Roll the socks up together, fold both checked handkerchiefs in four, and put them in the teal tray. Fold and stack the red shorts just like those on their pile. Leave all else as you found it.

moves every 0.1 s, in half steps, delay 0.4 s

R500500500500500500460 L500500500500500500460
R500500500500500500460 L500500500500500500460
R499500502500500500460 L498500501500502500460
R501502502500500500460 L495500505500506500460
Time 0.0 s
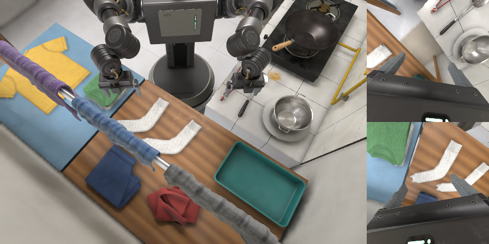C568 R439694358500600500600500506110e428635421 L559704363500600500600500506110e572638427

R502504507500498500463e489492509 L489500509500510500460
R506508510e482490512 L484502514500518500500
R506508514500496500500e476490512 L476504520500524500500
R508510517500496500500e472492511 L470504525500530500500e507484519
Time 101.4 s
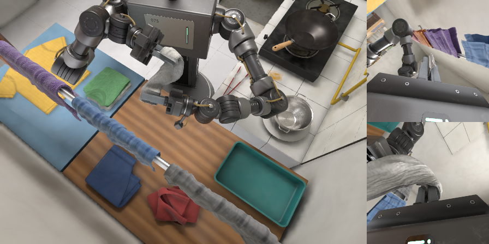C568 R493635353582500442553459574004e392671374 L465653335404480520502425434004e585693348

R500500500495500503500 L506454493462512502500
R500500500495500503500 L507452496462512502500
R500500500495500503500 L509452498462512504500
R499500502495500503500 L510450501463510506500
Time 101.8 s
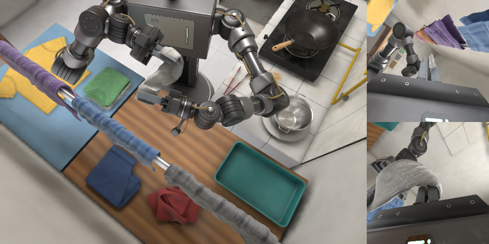C568 R493634353582501442554463576004e392671374 L465644332405488530497411455004e580680345

R499500502495500503500 L511452505462508508500
R500500500495500505500 L514454510462508508500
R500498500495500505500 L515454513463506512500
R500498500495500505500 L515454515463506512500
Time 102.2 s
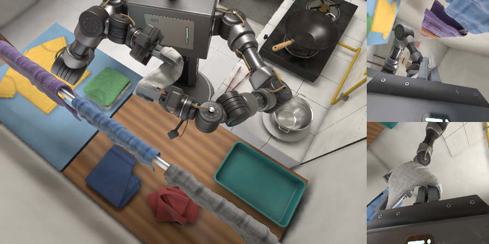C568 R493635353582500442555466577004e392671374 L467635331408495540497402480004e577668345

R501500502495500503500 L515456519465504515500
R502500501495500503500 L516458523464502517500
R499500502495500503500 L518464526463500519500
R500500500495500505500 L520464526463500519500
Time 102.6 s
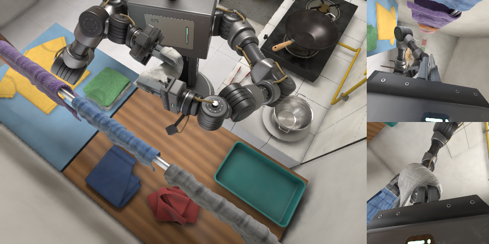C568 R493634353582500442555470578004e391671374 L469627333411499545502400502004e576660346

R500500500495500505500 L521468529465500519500
R500500500495500505500 L522470531466500517500
R500500500495500503500 L524476534466500517500
R499500502495500503500 L524478534463500519500e531484517
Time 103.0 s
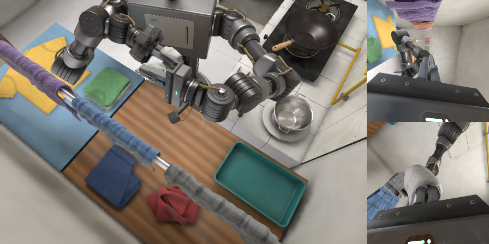C568 R493634353582500442556473579004e392671374 L472619337411500546513404526004e578654348

R499500502495500503500 L524482534463502519500
R500498500495500505500 L524486534463502519500
L522490533468500518500
R500500500495500503500 L519494528473500515500
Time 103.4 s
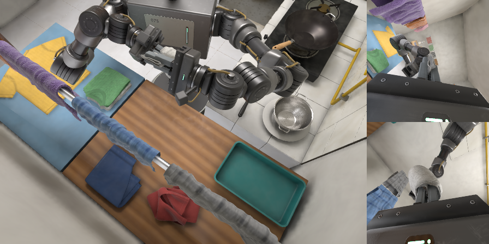C568 R493635353582500442556478579004e391671374 L477613343411500546526417550004e585651351

L515496519481500509500
R500500500498500501500 L507496510488500505500
L503498505495500503500
hold
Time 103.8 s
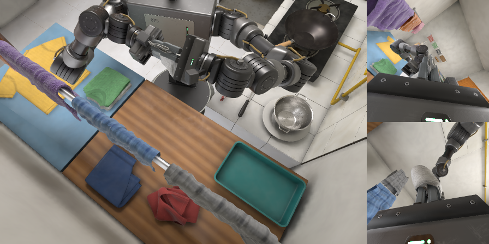C568 R493634353582501442557481580004e391670374 L481610350411500546535435567004e590650354

hold
hold
hold
hold
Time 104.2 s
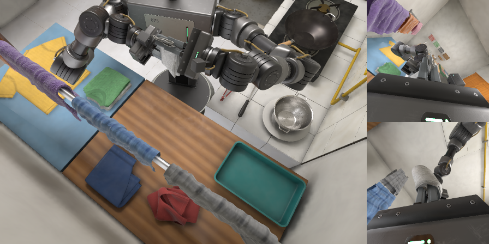C568 R493634353582500442557483580004e391671374 L483610352411500546537441572004e592650355

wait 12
L499500502496500501500
L501500504493500504500
L506502510485500508500
L511504513478500512500
L514504516471500515500
L515504521466500517500
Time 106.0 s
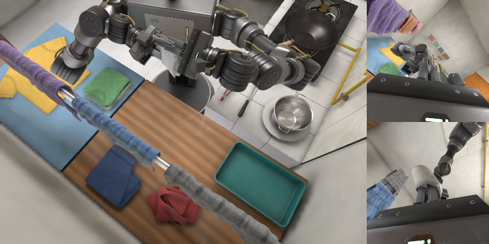C568 R493634353582500442557483580004e391671374 L483610352411500546538442572004e592650355

L514504523464500517500
L514506523463500519500
L513506520463500519500
L513510518464500517500
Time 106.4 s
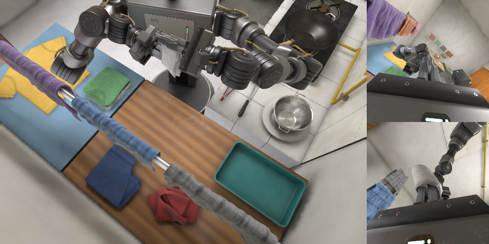C568 R493634353582500442557483580004e391671374 L485611354411500546542457580004e595650356

L513510518464500517500
L512510518466500517500
L512512518465502519500
L512512516463502519500e521502514
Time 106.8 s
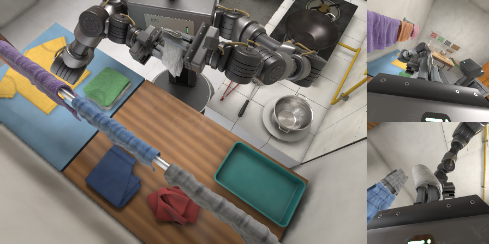C568 R493634353582500442557483580004e391671374 L488612359411500546545483588004e599650359

L510514515463500519500e520498516
L510514515464500517500
L508516515464500517500
L509516511466500517500
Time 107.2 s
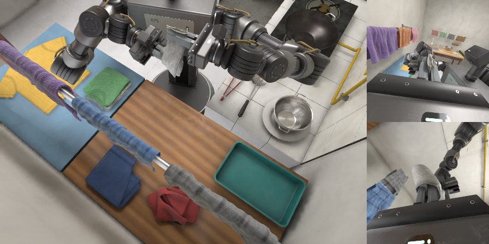C568 R493634353582500442557483580004e391671374 L490614362411500546546510588004e603651361

L507516510465500519500
L507516510465500519500
L507516512464500517500
L506518510464500517500
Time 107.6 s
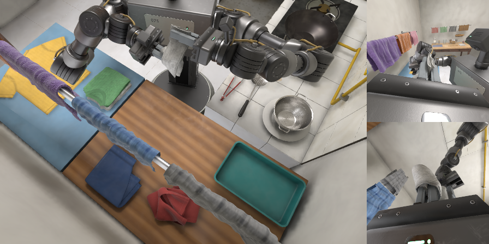C568 R493634353582500442557483580004e391671374 L492617365411501546543536583004e607651364

L506518508464500517500
L505518505463500519500
L505518505463500519500
L503518505463500519500
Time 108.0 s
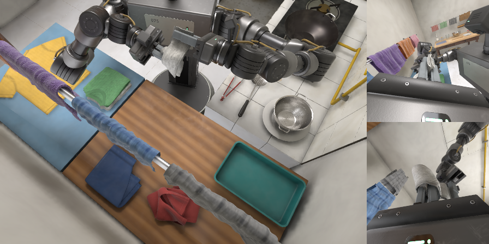C568 R493634353582500442557483580004e391671374 L494620367411500546537560571004e609653365

L503518505464500517500
L501518504464502517500e507500506
L501516502466502517500e507500506
L500516500465500519500
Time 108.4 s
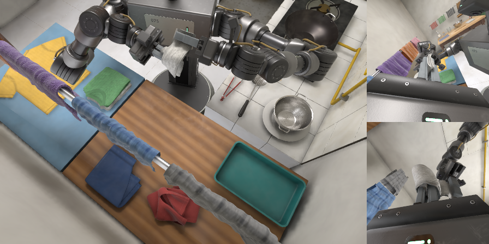C568 R493635353582500442557483580004e391671374 L494624368411500546528579554004e611654366

L500516500465500519500
L500516500463500519500
L500516500464500517500
L498516499464500517500
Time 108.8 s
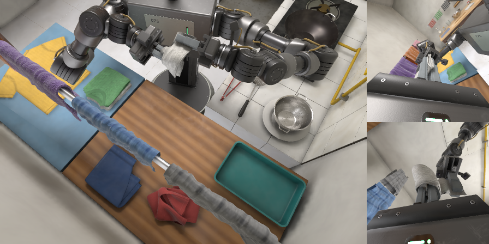C568 R493635353582500442557483580004e391671374 L495627368411500546518592534004e612654367

L497514497463500519500
L495512495463500519500
L495512495466500517500
L495512495466500517500
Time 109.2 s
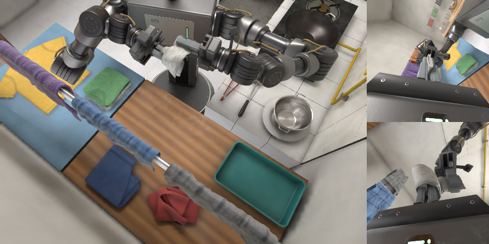C568 R493634353582500442557483580004e391671374 L495630368411500546506599511004e613655368

L495512495465500519500
L495512495466500517500e499490502
L493512496471500515500e498458514
L494508498478500510500e494422527
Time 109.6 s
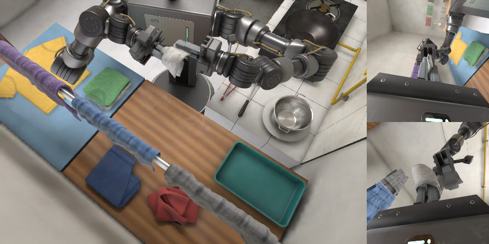C568 R493635353582500442557483580004e391671374 L494633367411500546493599487004e612656367

L494506500483500508500e482398534
L500504500486500506500e475392539
L503504497490498506500e470412531
L503502497493498502500e476440520
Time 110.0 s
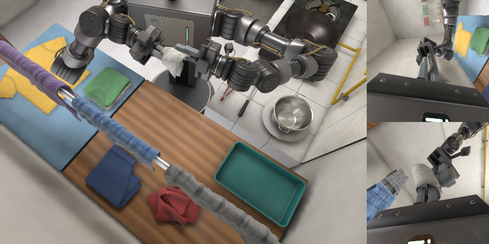C568 R493635353582501442557483580004e391671374 L493635366411500547482593467004e612649369

L501502496498500501500
L501502498
hold
hold
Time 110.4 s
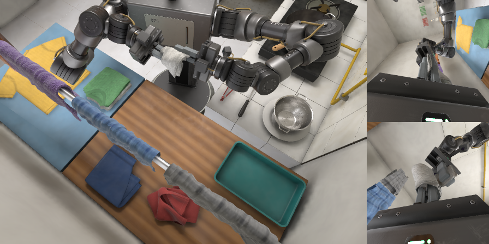C568 R493635353582500442557483580004e391671374 L493636366411500546478589459004e607632375

hold
hold
hold
hold
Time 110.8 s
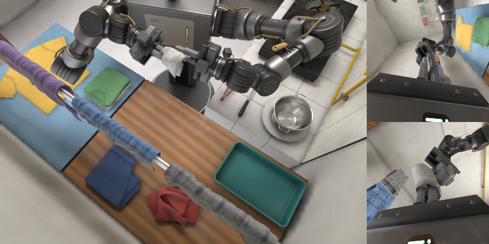C568 R493635353582500442557483580004e391671374 L493636366411500546478588458004e607631375

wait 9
R499500502498500501500
R499500502495500503500
R499500502487500509500 L499504502e495492503
R500498500482500513500 L500506500e493490502
R500498500474500518500 L498506499e493490502
R500500500472500519500 L498506499501500498500e496494501
R499500502469500520500 L500508500e496494501
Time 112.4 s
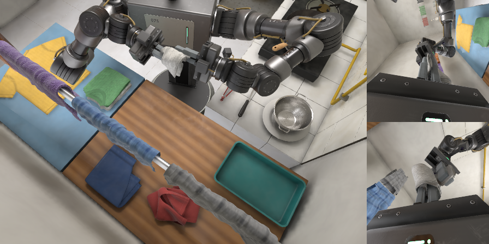C568 R493635353582500442557485581004e391671374 L493636366411500546478588459004e606631375

R499500502469500522500 L500508500e496492501
R499498502469500522500 L500508500500500500500e494492500
R500500500469500522500 L498508499502500499500e492492500
R500500500469500520500 L498508499e492494500
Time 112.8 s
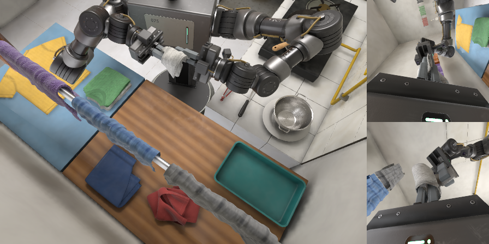C568 R493634353581500442558503581004e391670375 L493637366411500546478588459004e605630376

R500500500469500522500 L498508499e494492500
R500500500469500522500 L500508500e494492500
R499498502469500520500 L500508500500500500500e494492500
R499500502472500519500 L500506500e494496500
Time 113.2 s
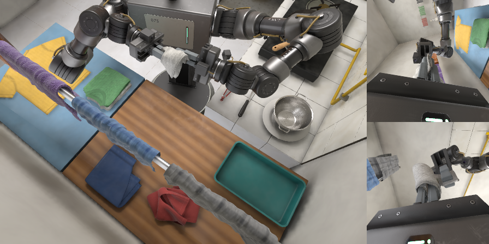C568 R493634353581500442555532577004e390670375 L493639366411500546479589460004e604628376

R500500500477500516500 L498504499502500499500
R500500500484500512500 L500504500
R500498500490500506500 L500502500
R500498500495500503500
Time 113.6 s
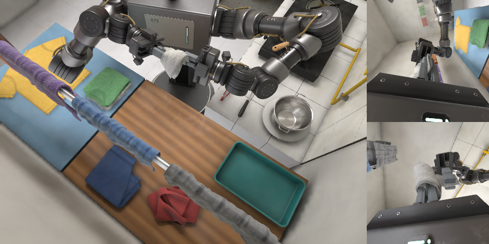C568 R493634353582500442550552570004e390670375 L493641366411500546479589460004e603627376

hold
R499500502
hold
hold
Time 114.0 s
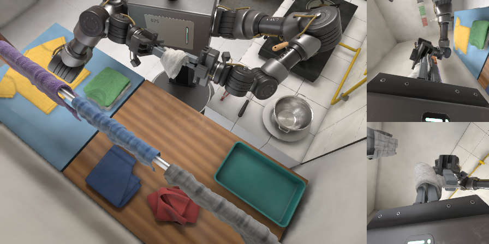C568 R493634353581500442545564562004e390670375 L493641365411500546480590461004e603627376

hold
hold
L500500500500500500516
hold
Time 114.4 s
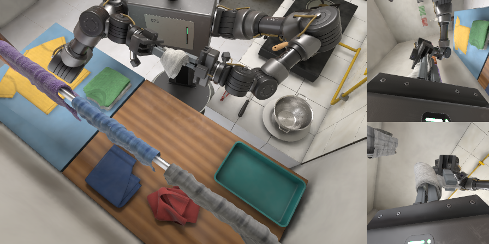C568 R493635353582500442544564562004e390669375 L493641365411500546480590461004e603627375

L500500500502500499500
Le507508498
L499500502505500497500
L501502502507500496500e513516498
L503504503510500494500
L507506506510500494500e518518501
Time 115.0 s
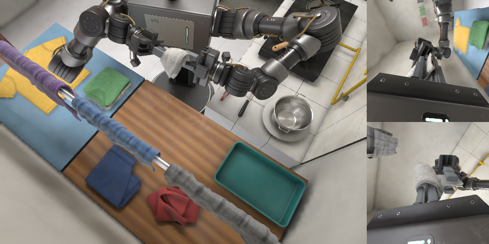C568 R493634353582500442544564562004e390669375 L493641365411500546480590462020e603627375

L510508509512500493500e520518504
L511510512514500494500e522520504
L512510510514500494500e521520506
L512508510515500492500e521520506
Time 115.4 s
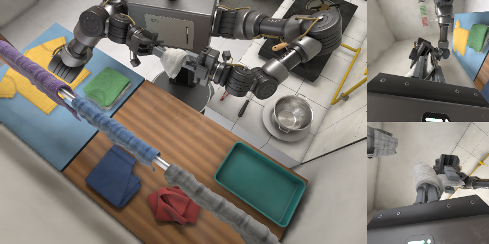C568 R493634353582500442544564562004e390669375 L493642366411500546483593467020e606630375

L514506510515500492500e523520508
L515504513514500494500e523518508
L515502513512500493500e523520508
L515502513513500491500e521520508
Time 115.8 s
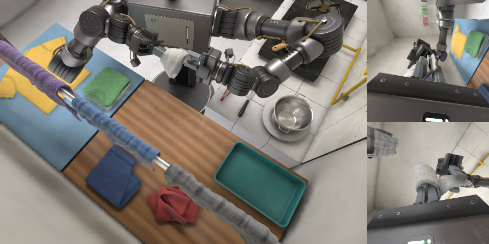C568 R493635353582500442544564562004e390669375 L495644368411500546487596475020e609633376

L514502510512500493500e519520507
L512502510512500495500e517518507
L509502507507500496500e512516503
L505500505505500497500e508514500
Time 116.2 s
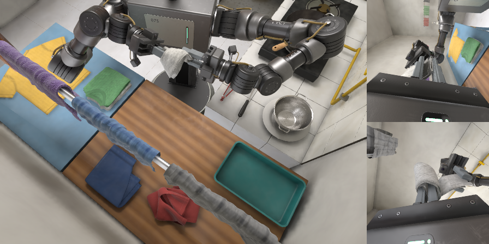C568 R493634353582500442544564562004e390669375 L498645370411500546493599486020e614638378

Le504510499
L500500500
hold
hold
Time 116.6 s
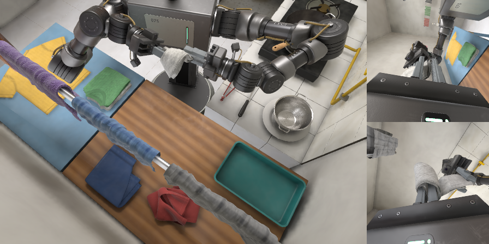C568 R493635353582500442544564562004e390669375 L500645371411500546496600491020e617641379

hold
L499500502500500500540
L501500502500500500540e504510499
L503500505502500499540e510516501
L507500506502498499540e513518504
L511500512505498497540e520518512
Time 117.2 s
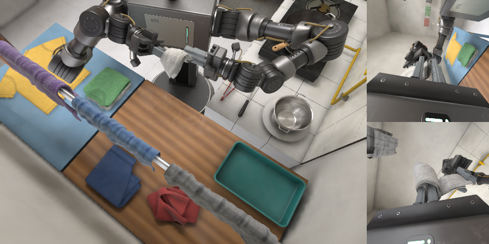C568 R493634353582500442544564562004e390669375 L500645371411500546496600492020e617642379

R500500500 L514498516505496495537e522520517
L516496517508494494500
L517494513506490493500
L514490508503484490500e528514533
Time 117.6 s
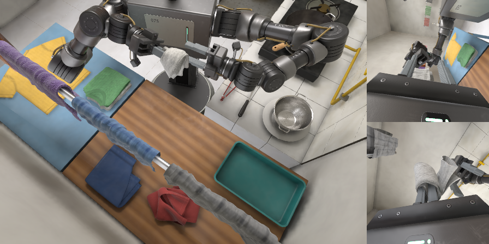C568 R493634353582500442544564562004e390669375 L501645373411500545497600494066e620645380

L509486505499478487500e529514535
L506480500496474484500
L505476495495470482500
L504474493493468481500
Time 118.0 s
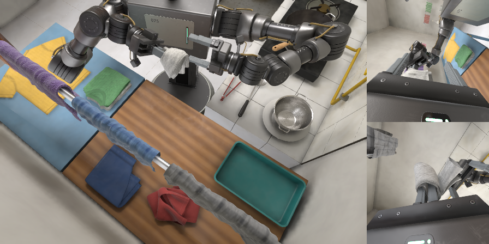C568 R493634353582500442544564562004e390669375 L504644375408503539502600498089e625648385

L504474493491468481500e510484532
L507474491491466481500e506486524
L507474490493466479500e501478519
L505474489495466480500e495468517
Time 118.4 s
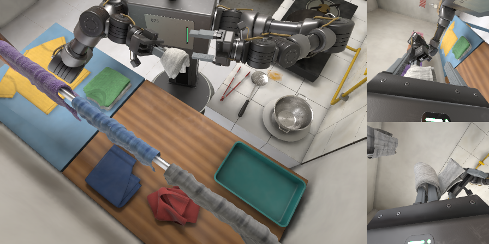C568 R493634353582500442544564562004e390669375 L506640374403514521514599496089e629647392

L503476490495466480500e488462511
L499478489497466482500e483456510
L498480485502466484500e476452506
L495484482507466483500e468446501
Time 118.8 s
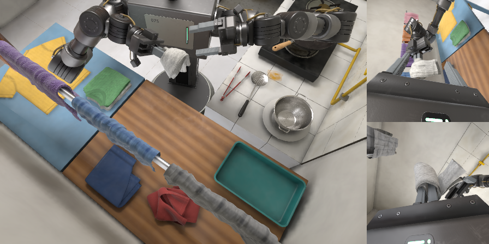C568 R493634353582500442544564562004e390669375 L507635372404528498528596496089e630643397

L493486481511466484500e462444495
L489488480511466484500e456440494
L489490480513464485500e452438495
L489492480512464487500e446438493
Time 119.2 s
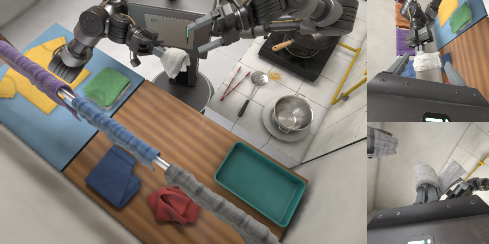C568 R493635353582500442544564562004e390669375 L507631370411539477539592505089e625634398

L491490481512466487500e441438494
L491490481513466485500e437438495
L490490483513466485500e430438497
L490490483513466485500e428440505
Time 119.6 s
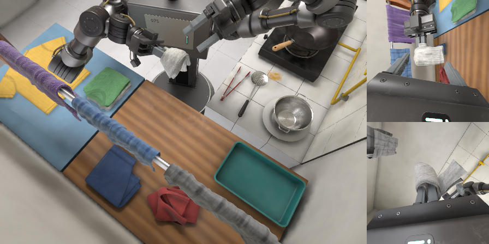C568 R493634353582500442544564562004e390669375 L505629366423550461545587522089e616622397

L490490483510466486500
L492490483510468486500
L493492488510470488500e437446530
L494494490509476490500e450458529
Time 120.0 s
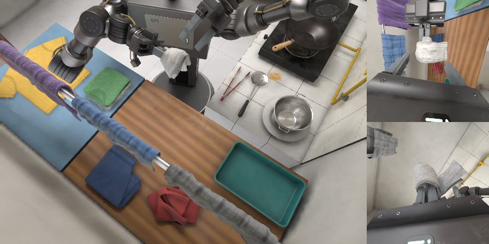C568 R493635353582500442544564562004e390669375 L503627362438561450546579540089e603611396

L498494493506482493500
L500496494504490495500
L501498496501494498500
hold
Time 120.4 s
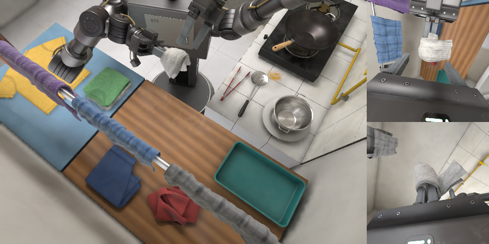C568 R493634353582500442544564562004e390669375 L502626359454569444543573554089e591601401

hold
hold
L500500500500500500520
hold
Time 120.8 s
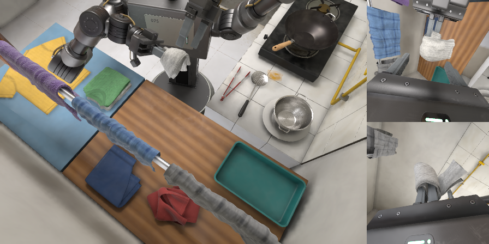C568 R493635353582500442544564562004e390669375 L502625359459571443541571557089e588598402

L499504498
L495512495
L492520491
L491528487
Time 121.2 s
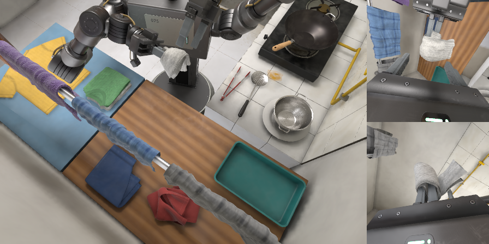C568 R493634353582500442544564562004e390669375 L502625359459571442541571557100e588598402

L488534484
L487538480501500498500
L484538477
L482534476
